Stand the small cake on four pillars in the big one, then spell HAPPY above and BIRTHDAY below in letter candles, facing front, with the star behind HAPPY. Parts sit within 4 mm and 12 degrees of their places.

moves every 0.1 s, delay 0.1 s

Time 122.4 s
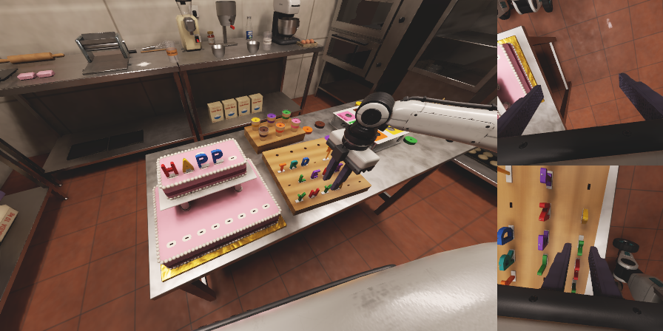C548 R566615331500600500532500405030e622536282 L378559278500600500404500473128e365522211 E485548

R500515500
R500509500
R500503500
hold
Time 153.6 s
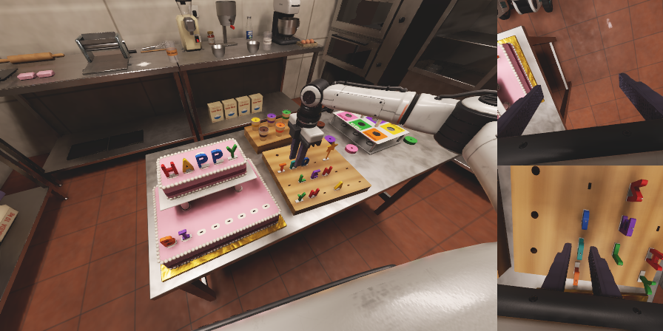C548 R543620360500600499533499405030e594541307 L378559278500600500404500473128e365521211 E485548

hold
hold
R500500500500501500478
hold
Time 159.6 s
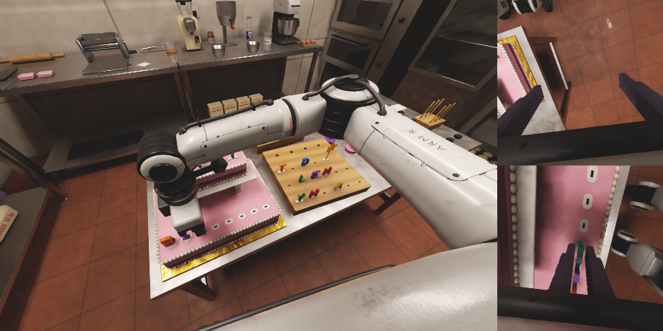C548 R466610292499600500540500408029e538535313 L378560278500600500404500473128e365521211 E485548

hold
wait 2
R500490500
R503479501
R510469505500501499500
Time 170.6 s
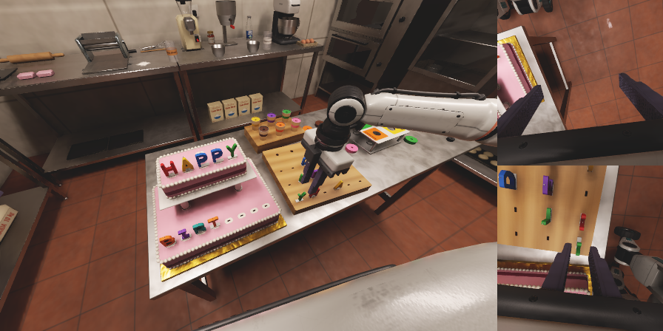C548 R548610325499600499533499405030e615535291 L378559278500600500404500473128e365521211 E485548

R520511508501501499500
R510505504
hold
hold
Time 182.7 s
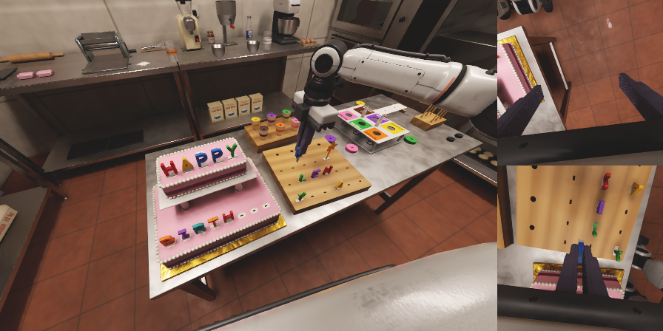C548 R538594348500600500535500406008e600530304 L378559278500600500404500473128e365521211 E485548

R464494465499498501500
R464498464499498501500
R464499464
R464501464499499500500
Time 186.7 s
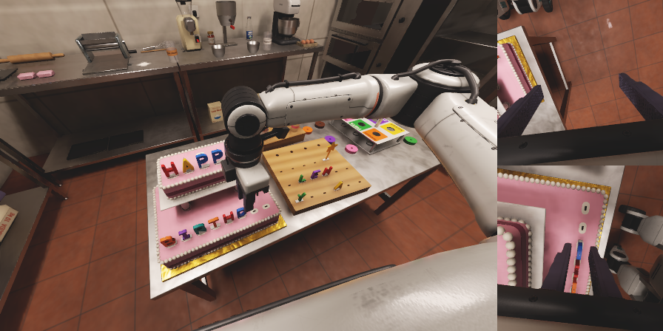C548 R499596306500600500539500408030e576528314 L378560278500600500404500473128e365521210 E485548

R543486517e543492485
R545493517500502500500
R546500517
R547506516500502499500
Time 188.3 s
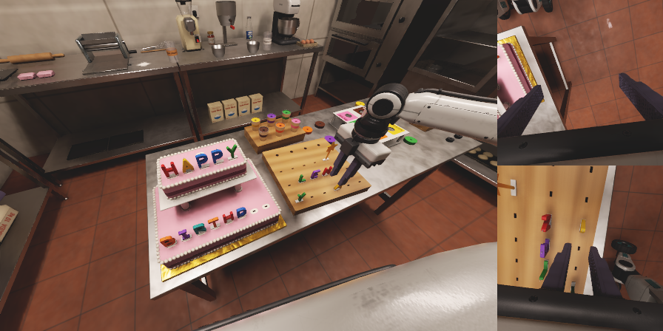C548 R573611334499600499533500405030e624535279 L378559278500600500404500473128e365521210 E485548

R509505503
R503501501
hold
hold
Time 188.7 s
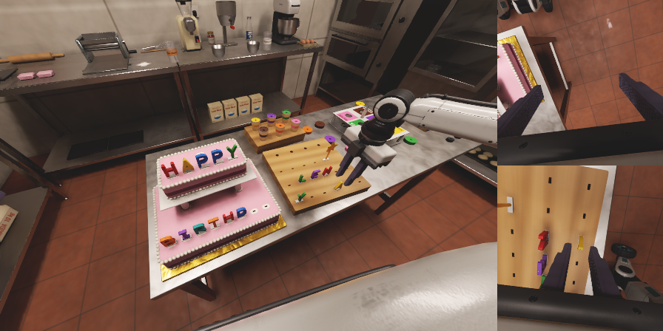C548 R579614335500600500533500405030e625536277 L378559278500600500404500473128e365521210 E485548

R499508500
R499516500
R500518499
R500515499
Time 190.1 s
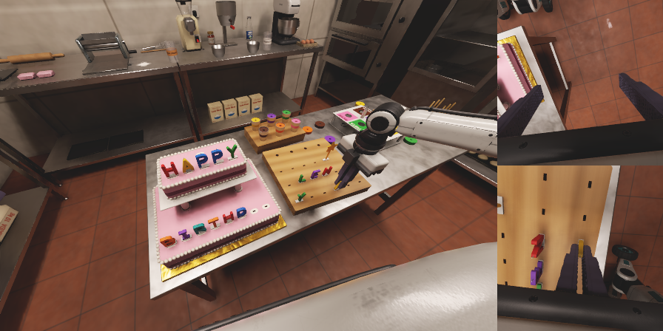C548 R578621335500600500532500405008e624537278 L378559278500600500404500473128e365521211 E485548

R500500500500500500497
hold
hold
R500490500
R500480500
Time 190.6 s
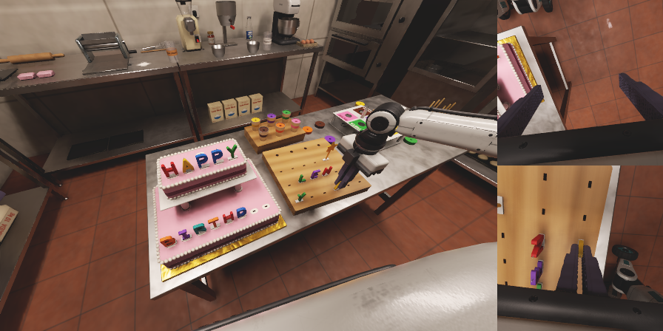C548 R578621335500600500532500405007e624537278 L378559278500600500404500473128e365521211 E485548

R498474499
R495471498
R484467495
R473466490500499500500
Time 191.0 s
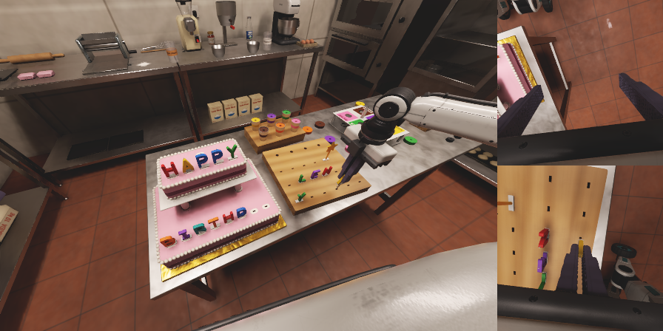C548 R577609334500600500532500405007e625535278 L378559278500600500404500473128e365521211 E485548

R463471486500498500500e491491515 Le500501500
R456478484500498500500
R452485483499498500500
R451491482499498500500
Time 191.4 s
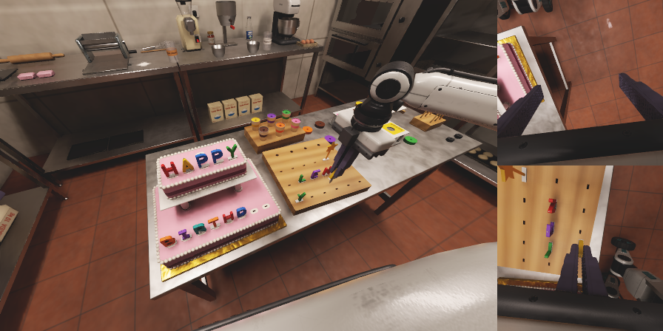C548 R562598329500600501535501406007e621532283 L378559278500600500404500473128e365521211 E485548

R450495483
R450498482500498500500e472496529
R450500482e468494529
R450501482499499501500e464495528
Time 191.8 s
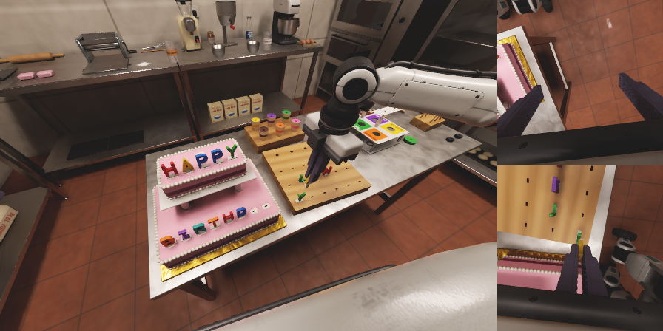C548 R537595320501600501538500407007e606530299 L378559278500600500404500473128e365521211 E485548

R449501482499499501500
R450501482500499501500
R451501482500499501500
R455502484
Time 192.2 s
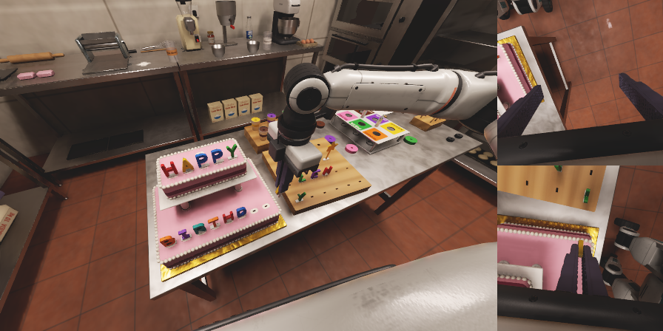C548 R515595312500600500539500408007e587529310 L378559278500600500404500473128e365521211 E485548

R465501488500499500500
R476501492
R488501496
R497500499
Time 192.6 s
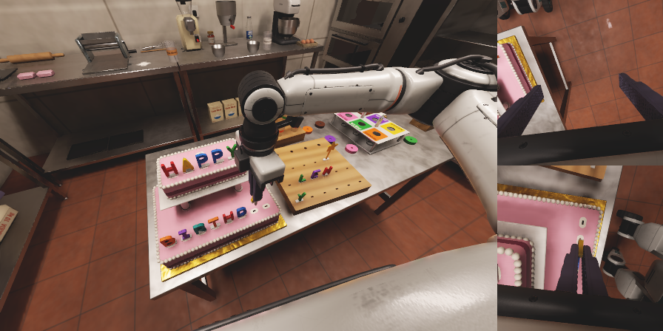C548 R501596307501600500540500408007e575529314 L378559278500600500404500473128e365521211 E485548

R500500500500500501500
hold
R501501500
R502507500e504499499
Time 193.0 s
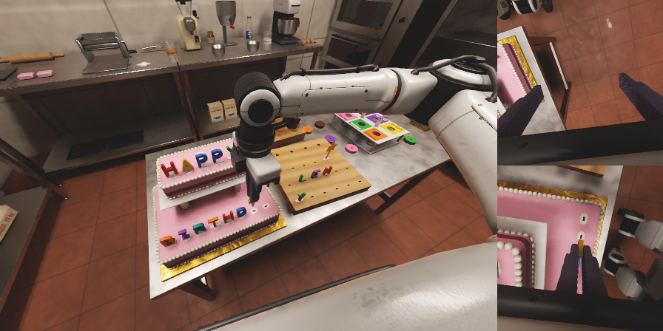C548 R501596307500600500540500408007e576529314 L378559278500600500404500473128e365521211 E485548

R503513500499500501500
R503515500
R502516500
R501517500
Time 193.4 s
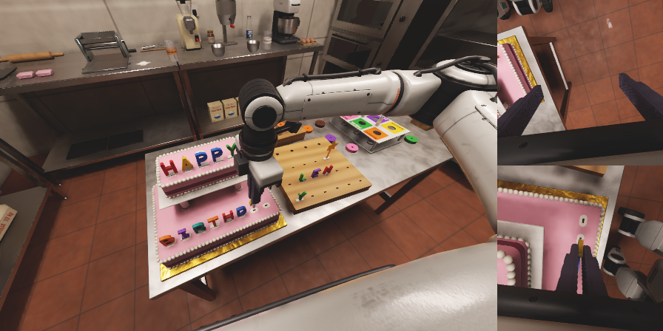C548 R502599307499600499540500408007e577530313 L378558278500600500404500473128e365520211 E485548

R500516500
R500515500
R500513500
R500508500
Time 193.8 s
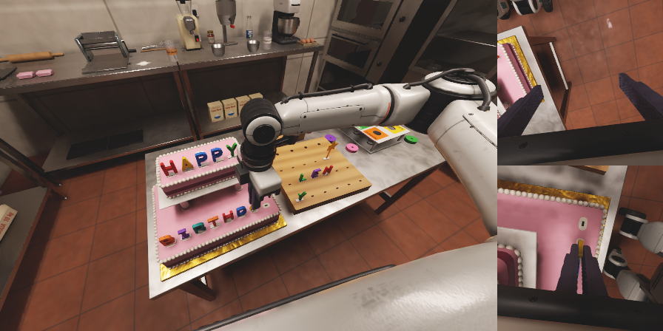C548 R502606307499600499540500408007e577534314 L378558278500600500404500473128e365520211 E485548

hold
hold
R500500500500500500523
hold
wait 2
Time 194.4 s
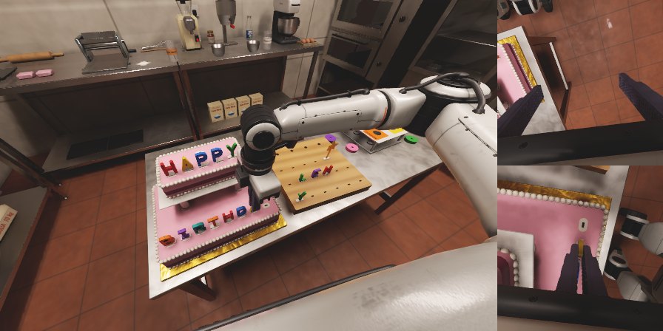C548 R502608307499600499540500408007e577535314 L378558278500600500404500473128e365520211 E485548

hold
hold
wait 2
R501489501
R504478502501500499500
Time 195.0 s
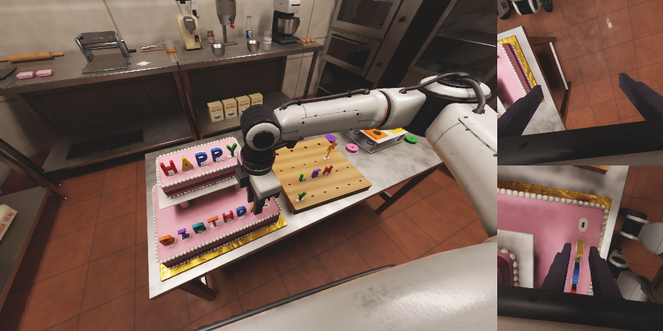C548 R502608307499600499540499408030e578534314 L378558278500600500404500473128e365520211 E485548

R514471505501501499500
R525471508500503500500
R538483513499503500500
R546499516499503500500
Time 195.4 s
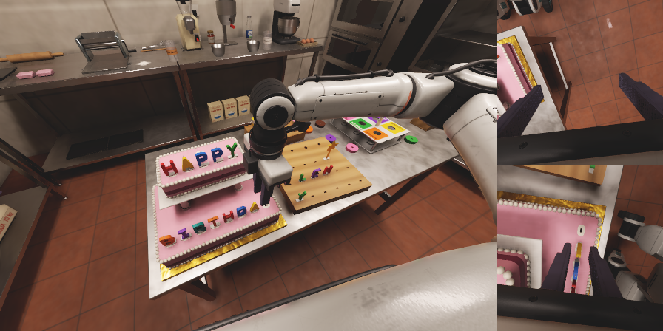C548 R508597309500600500538500407030e584529312 L378558278500600500404500473128e365520211 E485548

R547514517500503500500
R544524517500503499500e537509478
R540528517500502499500e531508479
R536529516
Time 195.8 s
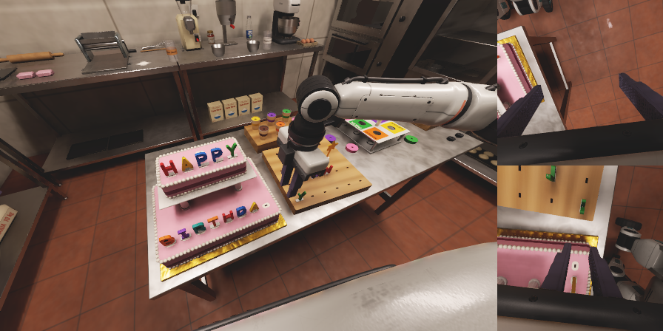C548 R528602317499600499533500406030e602532302 L378558278500600500404500473128e365520211 E485548

R528523513
R519515509
R510508505
hold
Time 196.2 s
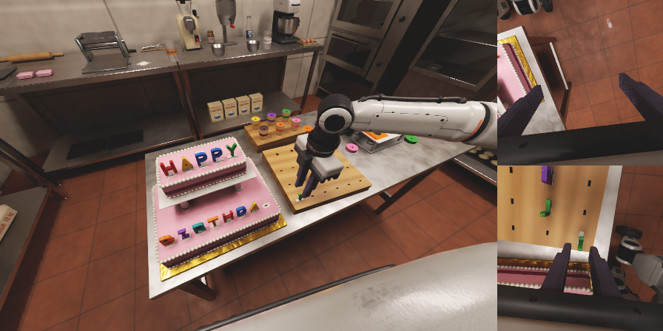C548 R541611323500600499533500406030e610536295 L378558278500600500404500473128e365520211 E485548

hold
hold
hold
R499507500
R499515499500501500500
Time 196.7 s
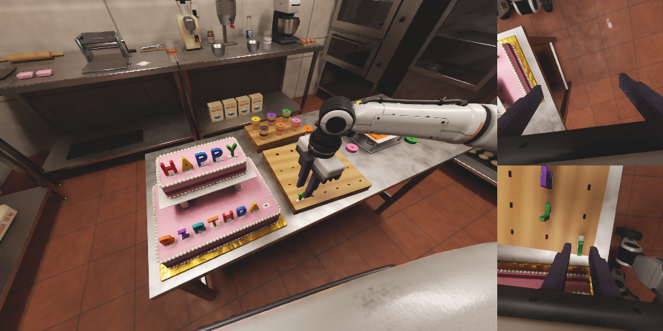C548 R542612323500600500533500406030e611536295 L378558278500600500404500473128e365520211 E485548

R500518499
R500516500
R499510500
hold
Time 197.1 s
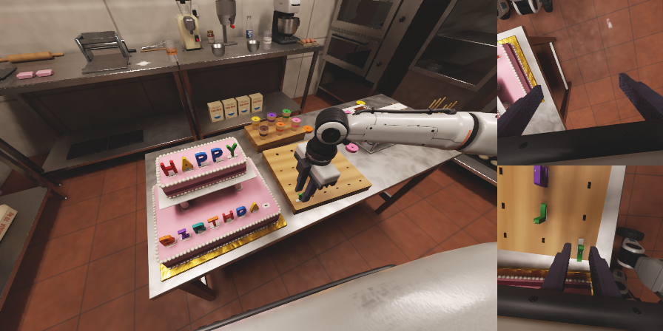C548 R541619323500600500532500405030e610538296 L378558278500600500404500473128e365520211 E485548

hold
R500499500500500500477
hold
hold
hold
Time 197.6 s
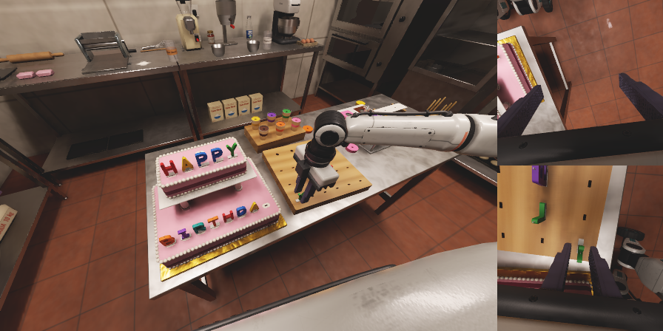C548 R541620323500600500532500405029e610539296 L378558278500600500404500473128e365520211 E485548

hold
hold
hold
hold
R500491500
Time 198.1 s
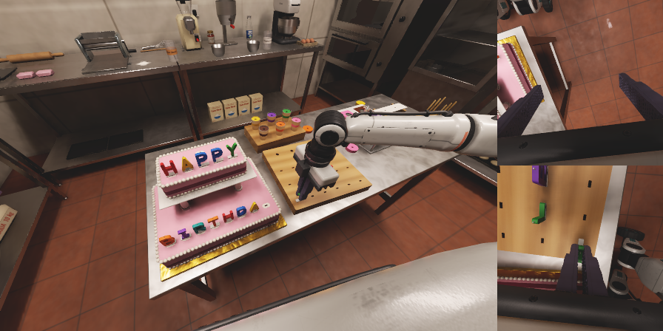C548 R541620323500600500532500405008e610539296 L378558278500600500404500473128e365520211 E485548

R500481500
R499475499
R495472498500499500500
R485468495e492486508 Le500500500
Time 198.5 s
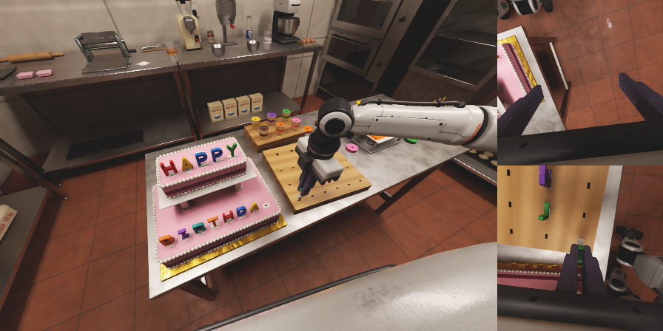C548 R540610322500600500532500405008e610536296 L378558278500600500404500473128e365520211 E485548

R474466491500498500500
R465471487500497500500
R458479484500496500500
R456486484500496500500
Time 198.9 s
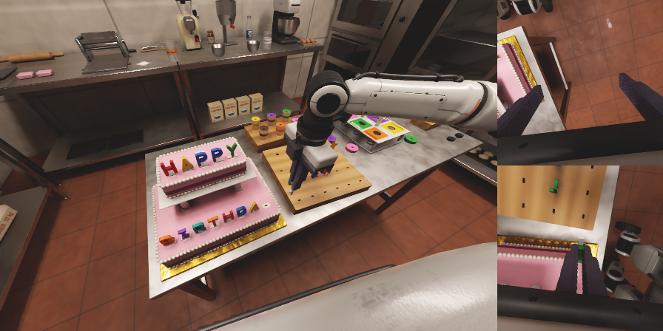C548 R526597317500600500536500407008e600530304 L378558278500600500404500473128e365520211 E485548

R457492485499497500500e461492521
R466496487499498500500
R477498491
R489499496
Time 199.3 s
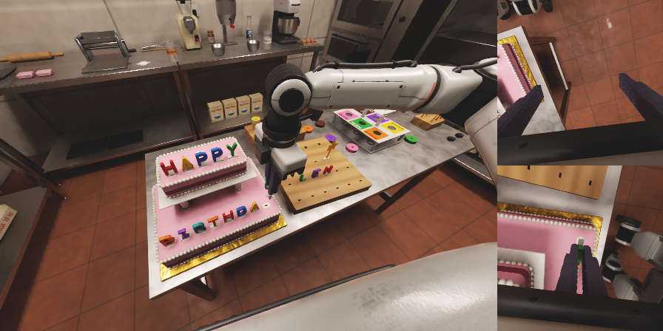C548 R511594311501600500540500408008e586528311 L378558278500600500404500473128e365520211 E485548

R497500499
hold
hold
R501507500
R503514501
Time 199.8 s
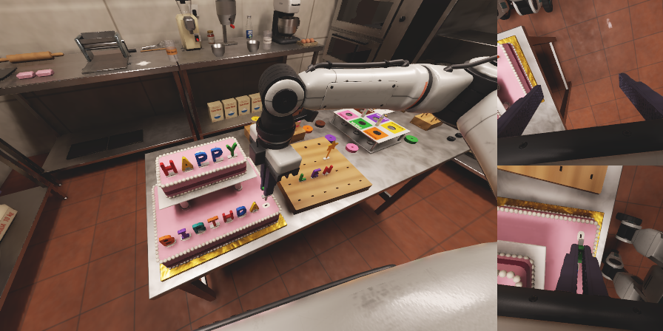C548 R510594311500600500539500408008e585528311 L378558278500600500404500473128e365520211 E485548

R503517501501499500500
R502517500
R500517500
R500516500
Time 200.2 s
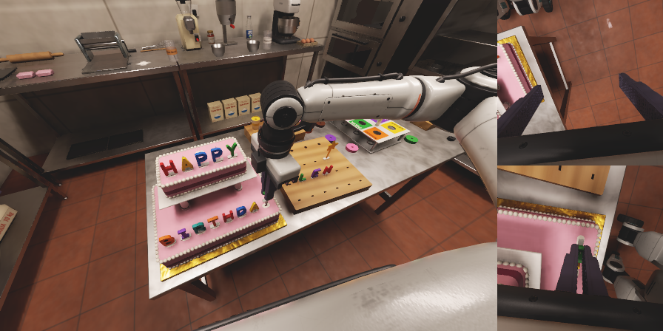C548 R511602311500600500540500408008e586532311 L378558278500600500404500473128e365520211 E485548

R500515500
R500512500
R500507500
hold
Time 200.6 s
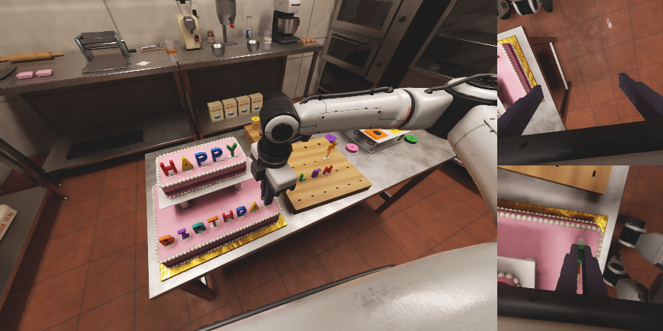C548 R511608311500600500540500408008e586534311 L378558278500600500404500473128e365520211 E485548

hold
R500500500500500500522
hold
hold
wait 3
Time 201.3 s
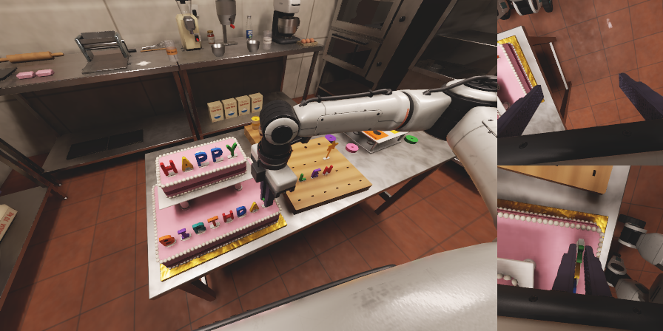C548 R511608311500600500540500408030e586535311 L378558278500600500404500473128e365520211 E485548

hold
hold
R501489501
R503477502
R511467506499501500500
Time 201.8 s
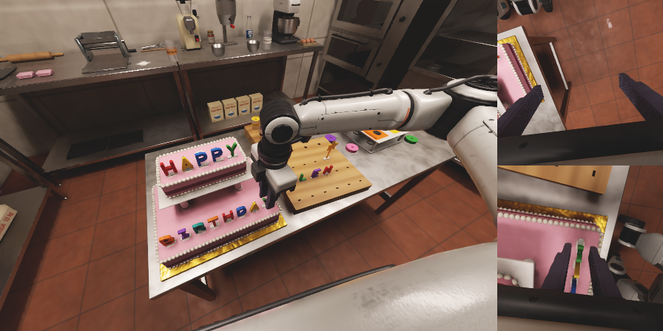C548 R511606311500600500540500408030e586534311 L378558278500600500404500473128e365520211 E485548

R520462511499502500500e520479490
R530467520500502500500e526483486
R536475528500502500500
R539485534
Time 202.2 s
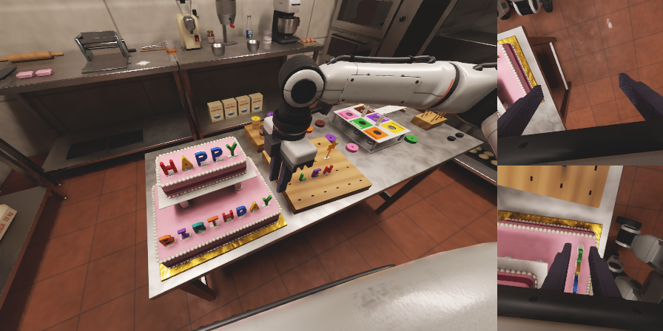C548 R520591317500600500538500408030e594527307 L378558278500600500404500473128e365520211 E485548

R539492536500502499500
R539496538
R538498539500502499500
R538501539
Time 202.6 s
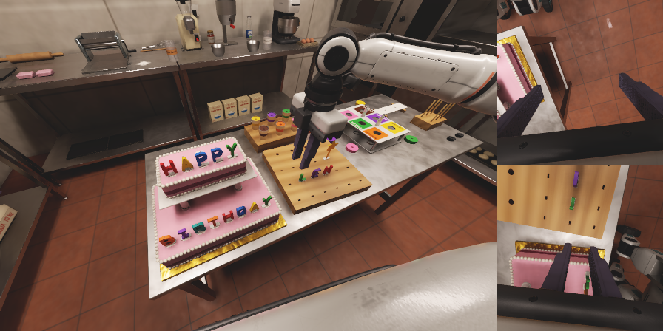C548 R539586334500600499536499407030e605528300 L378558278500600500404500473128e365520211 E485548

R538504539501501500500e506500495
R538506539501501500500e505501496
R538508539e501501499
R539512537501501499500
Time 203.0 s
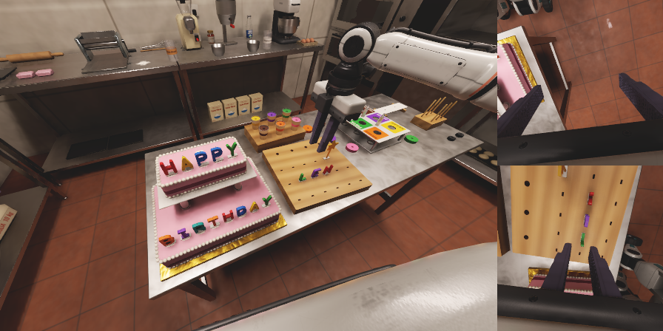C548 R556588352499600499534499406030e607528298 L378558278500600500404500473128e365521211 E485548

R538514536
R537516534501501499500
R535517531
R527515524
